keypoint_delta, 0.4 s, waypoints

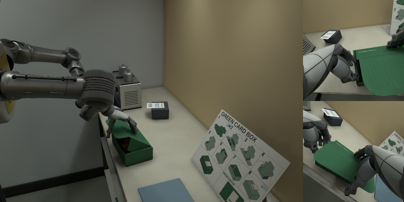R -159 689 1069, -6 100 -2, 91 6 42, 104, tips 9 -12 132, 26 120 131, 6 121 133, -11 121 129. L -187 738 1204, 18 91 -38, -79 -9 -60, 36, tips 14 -26 134, 25 -80 137, 7 -75 135, -12 -76 132. Base. Camera 1651, 0 43 90, 100 1 0

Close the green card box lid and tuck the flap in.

R500501500499499500499500500t500500500i500500500m500499500 L500512500502501503495500497t500500500i500508498m500500500 B500500500
